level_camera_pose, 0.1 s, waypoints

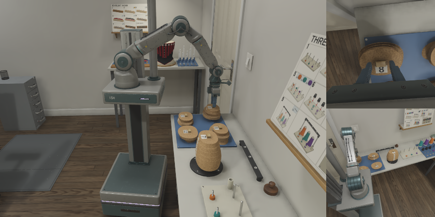R 320 638 1437, 0 100 0, 1 0 -100, 44. Base. Camera 740, -1 42 91, 100 2 0
R580660609500600500501500400044 B500500500

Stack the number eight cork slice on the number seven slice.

R580662609499600500501500400044
